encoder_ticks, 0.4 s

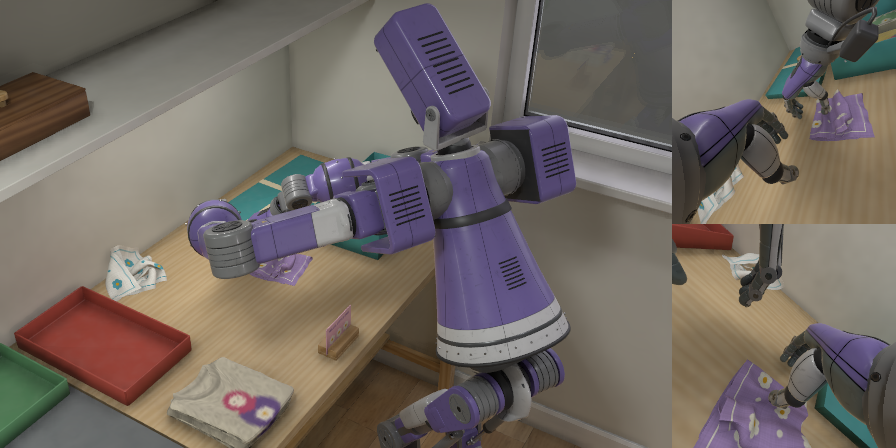R joints 92 -17 -90 53 42 -54 46, 522 257 41, -1 0 -100, 81 58 -1, 50, tips 15 15 124, 21 79 125, 4 80 125, -12 79 122. L joints 88 89 -82 109 90 -32 -5, 454 366 108, 1 -8 -100, -92 38 -3, 46, tips 15 -16 124, 21 -77 125, 4 -77 126, -13 -78 121. Torso joints 425. Base. Camera -1077 965 1281, 72 -42 -55, -51 -86 0
3097,1856,1027,2646,2524,1437,2567,50,15,15,124,21,79,125,4,80,125,-12,79,122,3048,3060,1118,3284,3077,1682,1987,46,15,-16,124,21,-77,125,4,-77,126,-13,-78,121,425,0,0,2048

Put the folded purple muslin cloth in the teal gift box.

3089,1865,1022,2666,2498,1424,2607,44,15,20,124,21,77,125,4,77,125,-12,77,122,3048,3060,1118,3284,3078,1682,1987,46,15,-16,124,21,-77,125,4,-77,126,-13,-78,121,425,0,0,2048
